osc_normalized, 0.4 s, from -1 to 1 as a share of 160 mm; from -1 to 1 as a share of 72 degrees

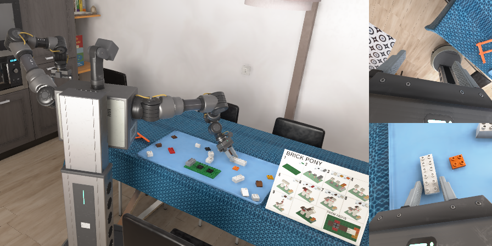R 359 -707 27, -30 -64 -70, -91 42 0, 42. L 445 389 311, 0 0 -100, 0 -100 0, 110. Base. Camera -1428 -602 1025, 91 11 -41, 14 -99 7

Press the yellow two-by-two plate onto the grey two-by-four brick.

[0.059, 0.120, 0.143, 0.016, -0.007, 0.000, 0.23, 0.000, 0.000, 0.000, 0.000, 0.000, 0.000, -1.00, 0.000, 0.000, 0.000]
